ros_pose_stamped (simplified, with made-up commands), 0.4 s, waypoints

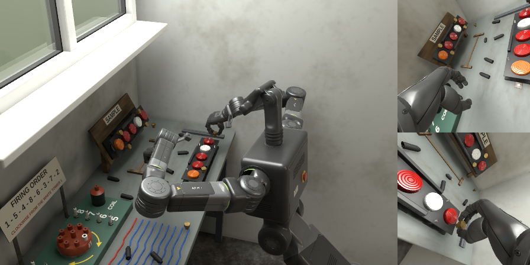R 437 -336 101, 10 -29 -95, 98 18 4, 16, tips 15 31 124, 24 61 126, 6 62 125, -10 43 56, -22 42 51. L 469 122 156, 0 0 -100, -86 51 0, 35, tips 14 -22 124, 24 -72 126, 6 -72 125, -10 -40 66, -22 -39 59. Base. Camera -294 1261 1132, 39 -77 -51, -88 -47 2
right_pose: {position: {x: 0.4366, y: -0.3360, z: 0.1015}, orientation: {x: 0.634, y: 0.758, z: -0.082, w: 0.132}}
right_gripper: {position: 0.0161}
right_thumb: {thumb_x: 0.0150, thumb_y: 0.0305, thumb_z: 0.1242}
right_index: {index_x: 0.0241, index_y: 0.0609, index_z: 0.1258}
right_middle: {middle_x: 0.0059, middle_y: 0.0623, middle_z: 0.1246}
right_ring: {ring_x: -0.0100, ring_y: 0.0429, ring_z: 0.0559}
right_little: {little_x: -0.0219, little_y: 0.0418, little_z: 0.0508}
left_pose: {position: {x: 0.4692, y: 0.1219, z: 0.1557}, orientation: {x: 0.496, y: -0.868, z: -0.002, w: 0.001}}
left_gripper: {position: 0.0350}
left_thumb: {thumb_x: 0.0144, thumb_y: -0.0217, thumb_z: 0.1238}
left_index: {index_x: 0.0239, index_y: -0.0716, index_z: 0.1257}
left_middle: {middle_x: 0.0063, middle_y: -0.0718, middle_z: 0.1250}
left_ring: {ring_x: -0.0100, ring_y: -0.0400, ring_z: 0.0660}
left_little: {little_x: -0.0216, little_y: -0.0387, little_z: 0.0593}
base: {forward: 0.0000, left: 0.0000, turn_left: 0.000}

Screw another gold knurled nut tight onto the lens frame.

right_pose: {position: {x: 0.4138, y: -0.2869, z: 0.0935}, orientation: {x: 0.615, y: 0.774, z: -0.081, w: 0.130}}
right_gripper: {position: 0.0011}
right_thumb: {thumb_x: 0.0170, thumb_y: 0.0439, thumb_z: 0.1203}
right_index: {index_x: 0.0231, index_y: 0.0531, index_z: 0.1227}
right_middle: {middle_x: 0.0057, middle_y: 0.0576, middle_z: 0.1231}
right_ring: {ring_x: -0.0099, ring_y: 0.0425, ring_z: 0.0560}
right_little: {little_x: -0.0213, little_y: 0.0410, little_z: 0.0514}
left_pose: {position: {x: 0.4694, y: 0.1224, z: 0.1556}, orientation: {x: 0.496, y: -0.868, z: -0.002, w: 0.001}}
left_gripper: {position: 0.0354}
left_thumb: {thumb_x: 0.0146, thumb_y: -0.0216, thumb_z: 0.1238}
left_middle: {middle_x: 0.0055, middle_y: -0.0715, middle_z: 0.1257}
left_ring: {ring_x: -0.0100, ring_y: -0.0399, ring_z: 0.0659}
left_little: {little_x: -0.0212, little_y: -0.0391, little_z: 0.0586}
base: {forward: -0.0001, left: -0.0001, turn_left: 0.000}
